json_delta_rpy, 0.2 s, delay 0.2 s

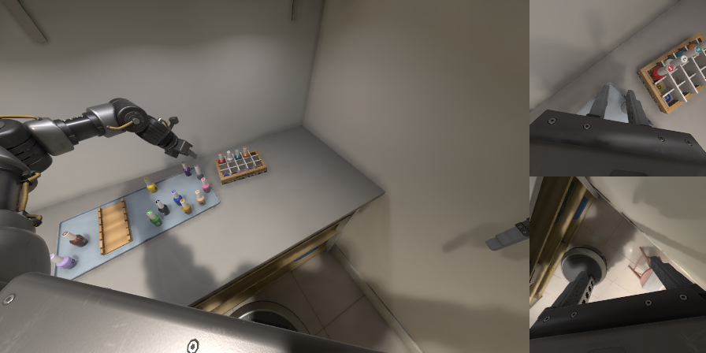R 364 -518 228, 0 0 -100, 0 -100 0, 110. L 648 434 113, 48 -10 -87, -21 -98 0, 31. Base. Head 10 48. Camera 128 14 615, 66 12 -74, 17 -98 0

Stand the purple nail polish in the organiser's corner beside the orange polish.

{"left": {"position": {"x": -3.4, "y": 7.0, "z": -1.9}, "rotation": {"roll": -0.1, "pitch": -0.1, "yaw": 0.2}}}
